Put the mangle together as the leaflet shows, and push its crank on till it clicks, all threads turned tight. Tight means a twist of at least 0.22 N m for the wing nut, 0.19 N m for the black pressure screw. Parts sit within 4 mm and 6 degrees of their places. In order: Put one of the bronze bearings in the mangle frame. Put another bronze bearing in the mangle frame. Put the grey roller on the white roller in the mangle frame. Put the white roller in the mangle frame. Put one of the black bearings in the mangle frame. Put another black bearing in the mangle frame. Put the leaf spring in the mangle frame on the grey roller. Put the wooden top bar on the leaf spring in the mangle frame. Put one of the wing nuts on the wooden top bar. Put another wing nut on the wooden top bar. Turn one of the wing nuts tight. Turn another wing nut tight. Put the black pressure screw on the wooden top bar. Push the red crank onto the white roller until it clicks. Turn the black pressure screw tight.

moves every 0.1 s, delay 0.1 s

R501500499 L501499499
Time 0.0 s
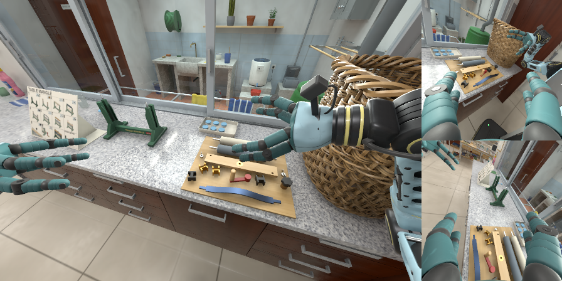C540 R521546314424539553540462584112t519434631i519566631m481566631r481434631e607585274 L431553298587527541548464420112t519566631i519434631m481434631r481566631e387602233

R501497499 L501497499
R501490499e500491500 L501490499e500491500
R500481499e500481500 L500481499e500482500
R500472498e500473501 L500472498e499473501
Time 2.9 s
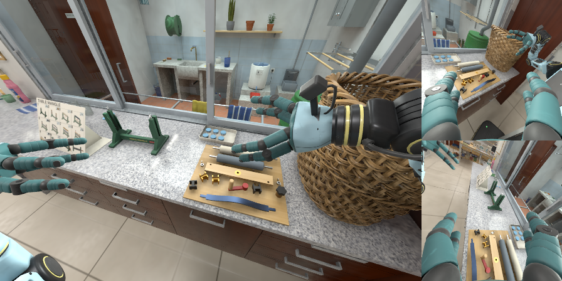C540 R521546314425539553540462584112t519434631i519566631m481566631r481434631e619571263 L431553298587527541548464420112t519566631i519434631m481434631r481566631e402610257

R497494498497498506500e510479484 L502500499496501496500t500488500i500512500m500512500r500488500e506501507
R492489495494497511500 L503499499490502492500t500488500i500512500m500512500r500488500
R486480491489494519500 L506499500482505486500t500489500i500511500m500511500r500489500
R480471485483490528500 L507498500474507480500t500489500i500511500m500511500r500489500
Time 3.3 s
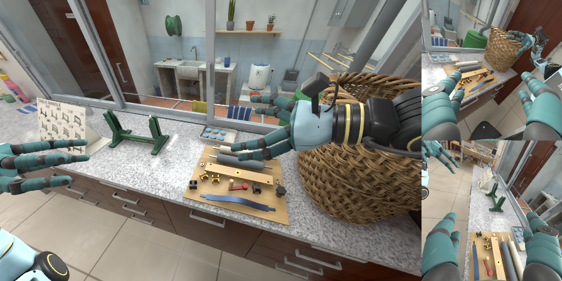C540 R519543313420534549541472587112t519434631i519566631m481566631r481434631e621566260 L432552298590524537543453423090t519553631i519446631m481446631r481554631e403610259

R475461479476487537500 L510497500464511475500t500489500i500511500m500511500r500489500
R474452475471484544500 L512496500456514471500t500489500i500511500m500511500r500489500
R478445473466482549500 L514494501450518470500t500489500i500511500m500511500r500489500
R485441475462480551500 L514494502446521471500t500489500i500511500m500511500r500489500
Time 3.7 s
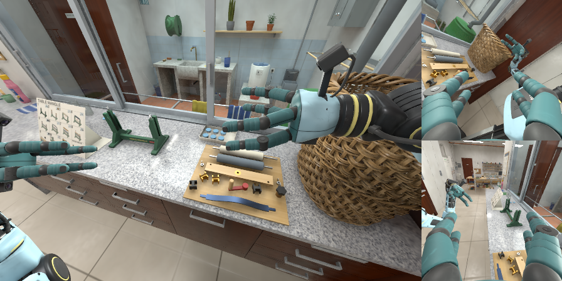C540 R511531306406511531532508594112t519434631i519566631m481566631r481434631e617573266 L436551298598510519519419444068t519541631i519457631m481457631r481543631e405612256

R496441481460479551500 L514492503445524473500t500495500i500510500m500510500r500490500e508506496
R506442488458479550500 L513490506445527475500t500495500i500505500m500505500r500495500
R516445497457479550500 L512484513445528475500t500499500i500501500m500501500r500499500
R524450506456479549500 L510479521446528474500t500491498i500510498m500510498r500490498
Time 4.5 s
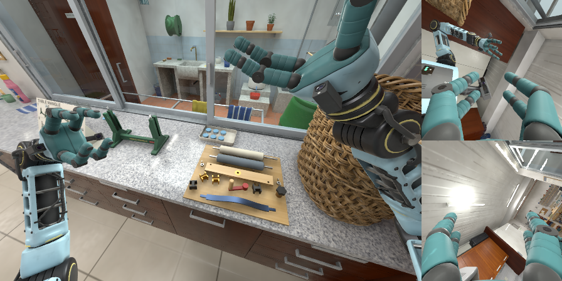C540 R520496306431431523442571541112t519434631i519566631m481566631r481434631e609586270 L442539310584447487467431564043t519530630i519471631m481471631r481530631e410614258

R554499548456485552500 L500475570444521467500r500501500
R557511552457488552500 L501482574445522467500
R559525554459491552500 L504491576445523467500
R559537553460495552500 L508500577446525467500
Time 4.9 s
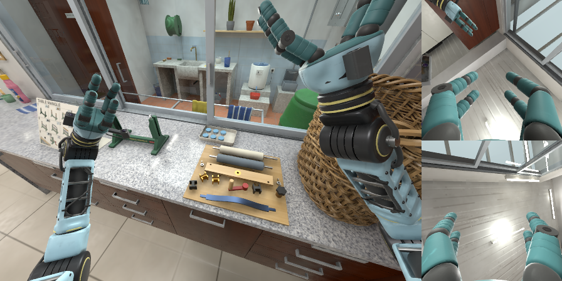C540 R539495322469420551407536500112t519434631i519566631m481566631r481434631e604594271 L442530333559420511475494597046t519531631i519469631m481469631r481531631e415615263

R556550549462497551500 L513511577446526467500
R550560545463499550500 L519520576446526467500
R539569540463498548500 L526529573447526467500
R526576534464495547500 L533537570447526466500
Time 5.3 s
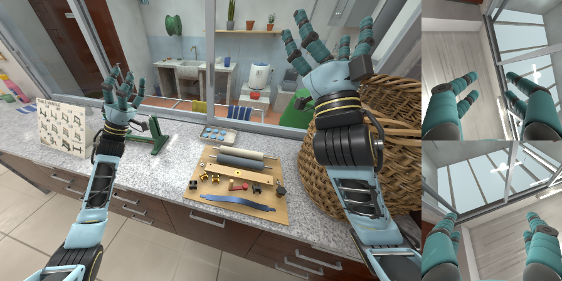C540 R557511339507442581403478492112t519434631i519566631m481566631r481434631e592605271 L446533359537419546513553584046t519531631i519469631m481469631r481531631e419614267

R512582529465492546500 L540545564447525466500
R500587523465489546500 L546553558447523467500
R489591516465489547500e457524487 L552559549447521468500
R483593508465490548500e462521484 L556564540447518469500
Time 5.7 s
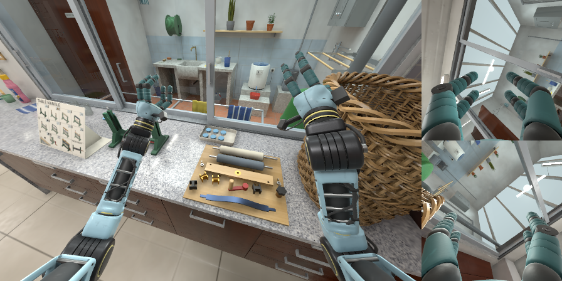C540 R562539350517484597427432502112t519434631i519566631m481566631r481434631e578614268 L458549381528444578556575534046t519531631i519469631m481469631r481531631e425612272

R481594500465494548500 L559568529447515470500e533497512
R482593491464499549500 L561570519447511472500e541498510
R483592481462505548500 L561572508447507475500
R484590472460510547500 L560574498448504477500
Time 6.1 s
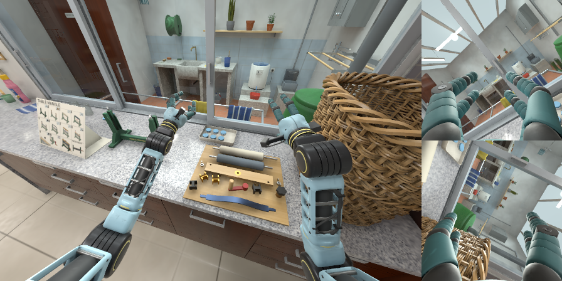C540 R555574349506534594478409535112t519434631i519566631m481566631r481434631e564621260 L480576392531492595583551477046t519531631i519469631m481469631r481531631e438612275

R485587463458516546500 L557575487448499480500e557496498
R487582456458521543500 L554576476448495483500e546493499
R489574451458525539500e465502481 L548575465447490487500e528491504
R491563451461526533500e480501484 L540572456448484491500e516489509
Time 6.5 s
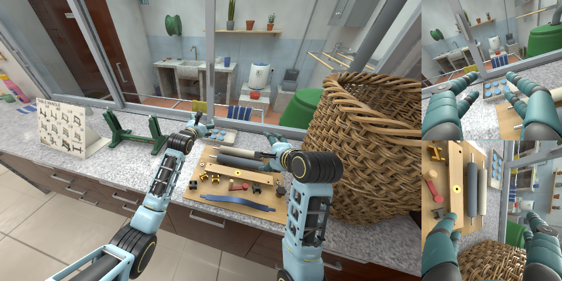C540 R551600338496568573524430567112t519434631i519566631m481566631r481434631e548623251 L496599388532533589590518461046t519531631i519469631m481469631r481531631e453611274

R494543463470520522500e491501491 L529568448450479496500e512488510
R497523478e496500497 L519558448456478500500e510488511
R499509491492505504500 L510538462470484502500e507490509
L503518479484491502500
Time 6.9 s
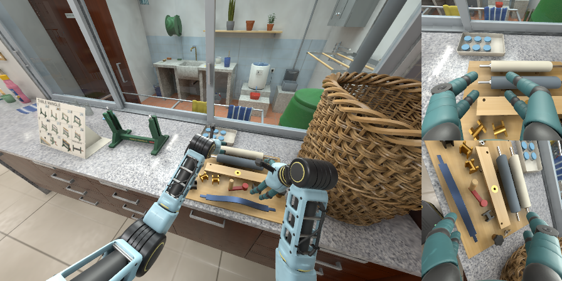C540 R549614327489586550553462576112t519434631i519566631m481566631r481434631e545624249 L506621372518573566597495478046t519531631i519469631m481469631r481531631e456608277

hold
hold
hold
hold
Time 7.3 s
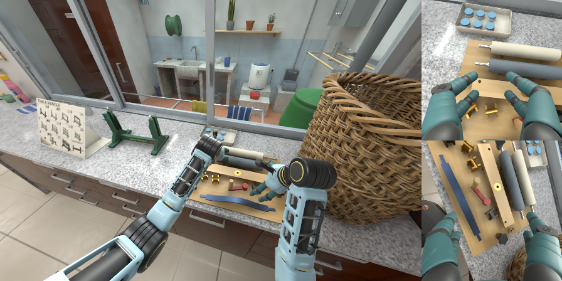C540 R549614326489586549554464576112t519434631i519566631m481566631r481434631e545624249 L506624369514579560598495483046t519531631i519469631m481469631r481531631e457607277

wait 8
R499499499
R499496502502500500500e508501502
R498492506505500500500e519502505
R496488511507499500500e533502507
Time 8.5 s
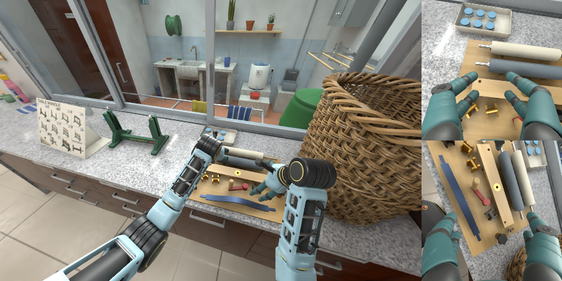C540 R549613327489586551554462575112t519434631i519566631m481566631r481434631e547624249 L506624369514579560598495483046t519531631i519469631m481469631r481531631e457607277

R493485513509498500500e547501510
R489484513509498501500e561497511
R486487509508497502500e572491512
R485493504505496504500e580483511
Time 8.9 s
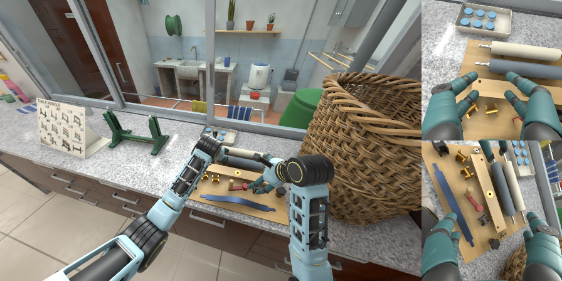C540 R546609332489580558553455572112t519434631i519566631m481566631r481434631e565623253 L506624369514579560598495483046t519531631i519469631m481469631r481531631e457607277

R486502497500497505500e583474509
R491510489494499506500e582465507
R497518482488501506500e578458504
R505522477485504506500e569453501
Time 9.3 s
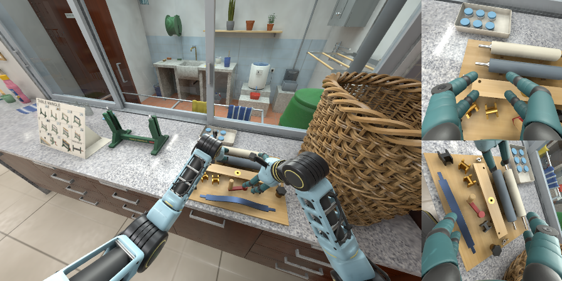C540 R542612329484582554554462575112t519434631i519566631m481566631r481434631e591614255 L506624369514579560598495483046t519531631i519469631m481469631r481531631e456607277

R510524475483507505500e560453498
R514521476484509504500e548456496
R514518479486509502500e536463496
R511512484489507502500e523473497
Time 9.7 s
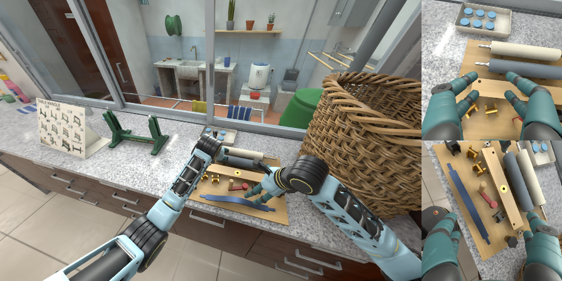C540 R546618323485589543562475575112t519434631i519566631m481566631r481434631e608600254 L506624369514579560598495483046t519531631i519469631m481469631r481531631e456607277

Re513484499
R502502495
R500501497499501500500
R500500498
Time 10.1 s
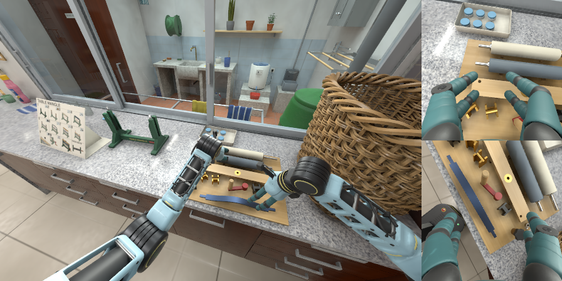C540 R548620320485591538565480573112t519434631i519566631m481566631r481434631e611596254 L506624369514579560598495483046t519531631i519469631m481469631r481531631e456607277

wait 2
L500499498
L505498496499500499500e497496505
L514497491497500498500e491490513
L519500484493499499500e483482523
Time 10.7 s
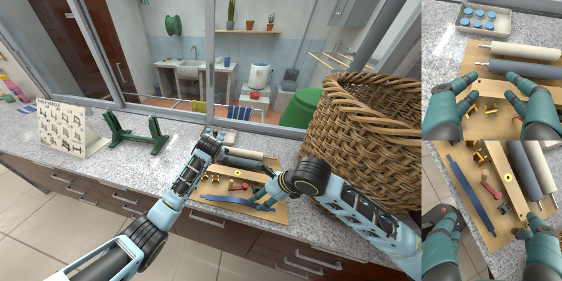C540 R548620320485591538565480573112t519434631i519566631m481566631r481434631e611596254 L507624368514579559598495483046t519531631i519469631m481469631r481531631e455607279

L516508477489495501500e476475530
L502518474485491504500e471469533
L486525477484487506500e471468530
R498499499 L476524483486486507500e476472523
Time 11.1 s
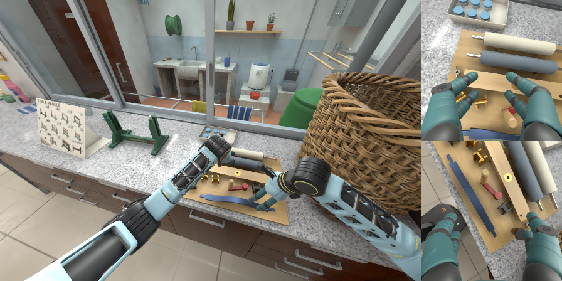C540 R548620320485591538565480573112t519434631i519566631m481566631r481434631e611596254 L511628361508587549600496492046t519531631i519469631m481469631r481531631e447598288

L478516489490489505500e485481515
hold
hold
hold
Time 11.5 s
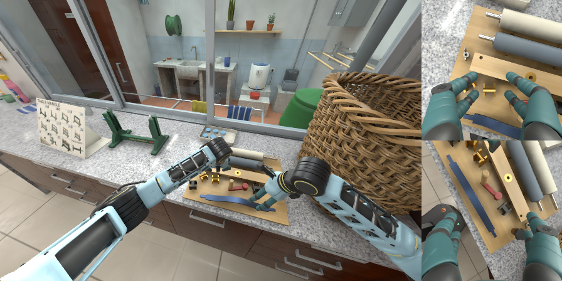C540 R548620320485591538565480573112t519434631i519566631m481566631r481434631e611596254 L506632358500590543600500501046t519531631i519469631m481469631r481531631e443594292

hold
hold
hold
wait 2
L498500498
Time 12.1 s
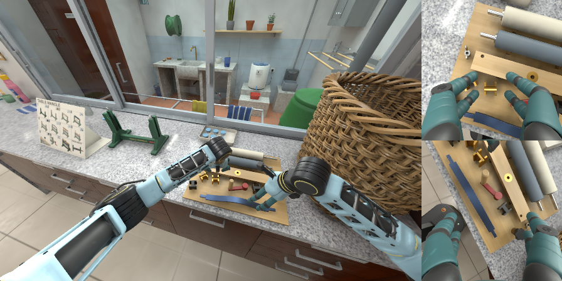C540 R548620320485591538565480573112t519434631i519566631m481566631r481434631e611596254 L505632358500591542600500501046t519531631i519469631m481469631r481531631e443594292

hold
hold
L499499499
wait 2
L499505499
L498512499
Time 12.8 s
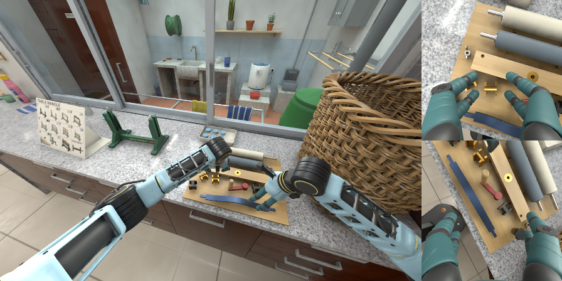C540 R548620320485591538565480573112t519434631i519566631m481566631r481434631e611596254 L505633358500591542600500501046t519531631i519469631m481469631r481531631e443594292

L497523499
L497531499501501500500
L498535499
L498533498t500495500i500505500m500505500r500494500
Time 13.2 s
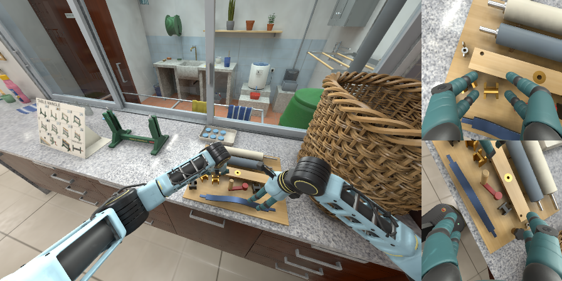C540 R548620320485591538565480573112t519434631i519566631m481566631r481434631e611596254 L505641358500591542600500501046t519531631i519469631m481469631r481531631e443597290

L499526498r500490500
L498517499500500500500t500495500i500505500m500505500r500493500
L499509499t500495500i500506500m500506500r500495500
Lt500494500i500506500m500506500r500497500
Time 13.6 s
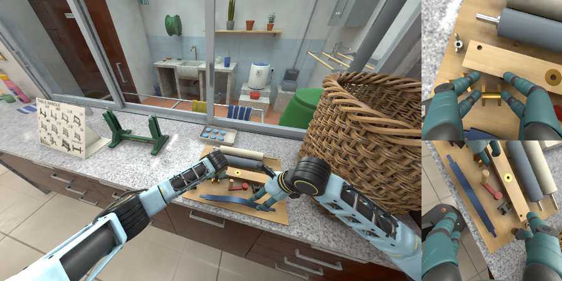C540 R548620320485591538565480573112t519434631i519566631m481566631r481434631e611596254 L505649358499591542600500501033t519524631i519475631m481475631r481524631e444599288

Lt500496498i500506498m500506498r500493498
Lt500489496i500517494m500518494r500481494
Lt500484493i500526488m500529487r500471487
Lt500487495i500521491m500526489r500473489
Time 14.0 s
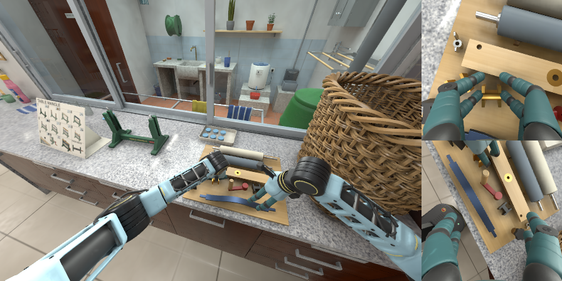C540 R548620320485591538565480573112t519434631i519566631m481566631r481434631e611596254 L505649358500591542600500501009t519514628i519489627m481477631r481522631e444599288

Lt500495498i500509496m500523491r500476490
Lt500511505i500482507m500502500r500499500
Lr500499501
Lm500503500
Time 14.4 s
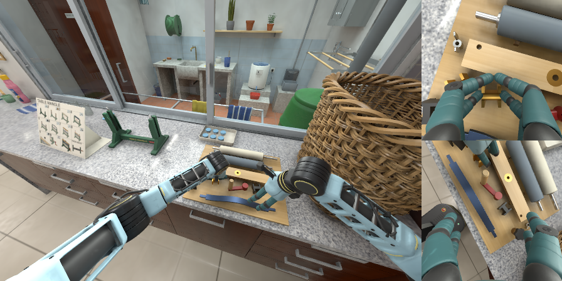C540 R548620320485591538565480573112t519434631i519566631m481566631r481434631e611596254 L505649358500591542600500501014t519517629i519487628m481476631r481523631e444599288

R499502499t500512500i500488500m500488500r500512500 Li500492503m500505500r500497500
R499508499499501500500 L499497499
R497515501499502501500t500511500i500489500m500489500r500511500 L498492498m500506500r500496500
R492521504499504502500t500510499i500490499m500490499r500510499 L498485498m500506499r500495499e496494504
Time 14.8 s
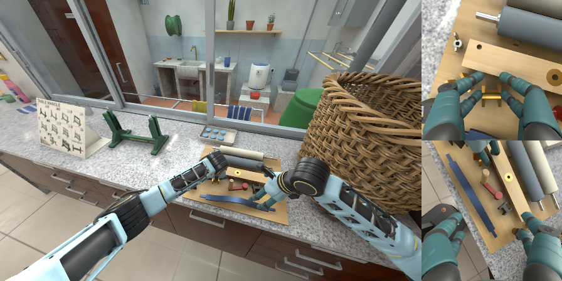C540 R548622321485591538566480573094t519446631i519555632m481555631r481445632e611596253 L505648358500591542600500501025t519520631i519479631m481477632r481524632e444599288

R484523509499505503500t500511500i500489500m500489500r500511500 L494477495500503501500m500507499
R474524516499507504500t500511500i500489500m500489500r500511500 L488471491500507502500r500494498
R464521524499508505500t500512500i500488500m500488500r500512500 L478468485500513504500m500507498r500493498
R453516531499509505500t500512500i500489500m500489500r500511500 L468465479499518505500
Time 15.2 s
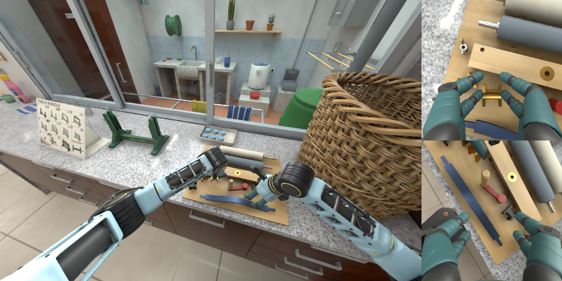C540 R541630325484592537571485568069t519458631i519544631m481544631r481456631e604603257 L502640356501590543600502494025t519520631i519479631m481477632r481524632e438598289

R444509537499509505500t500511500i500489500m500489500r500511500 L457465472499524507500r500492498
R438503540499509505500t500505500i500495500m500495500r500505500 L449467466499530509500m500508497e436491491
R435500543499509505500t500503500i500495500m500495500r500505500 L443470461500534510500r500491497e430487486
R434498543499510505500t500502499i500497499r500503499 L439472458500537511500r500490497
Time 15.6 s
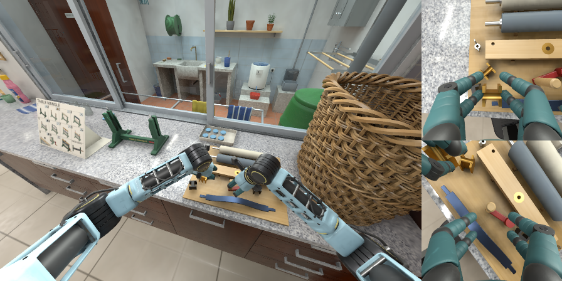C540 R523633338483592536579490561051t519468631i519535631m481535631r481465631e586609270 L488630346506591542593510465025t519520631i519479631m481478632r481524632e419596286

R435498543499510506500t500509499i500487498m500487498r500513498 L438472456500538511500m500508497
R436497542500509506500t500504499i500495499m500495499r500505499 L438472456500538511500m500509497r500490497
R441497539500508505500t500499500i500499500m500499500r500501500 L440473457501537511500r500490497
R448497534500507505500i500504501r500496501 L442474458502536510500m500510497r500489496
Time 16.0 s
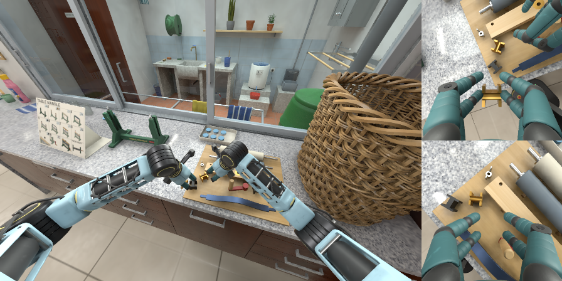C540 R503633353482591536585496553039t519473630i519528630m481528630r481472630e566607282 L468621333513591540569521431025t519520631i519479631m481477631r481523632e396589276

R459498528500506504500 L447475461502533509500
R470498521501505503500m500502500 L454478466502529508500r500489496
R480498514501503502500 L464482473501524507500m500511497r500488497
R490498507501502502500 L475487480501518505500r500488497
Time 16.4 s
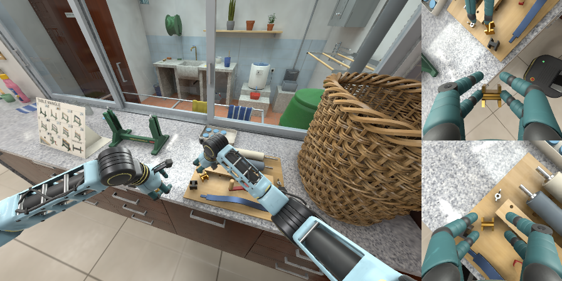C540 R491633362481591537588499547045t519469631i519531631m481531631r481469631e554602287 L451613321518591537537529412025t519520631i519479631m481477631r481523631e380577260

L485492487500511503500m500512497
L492495493500506502500r500487497
hold
Lm500513496
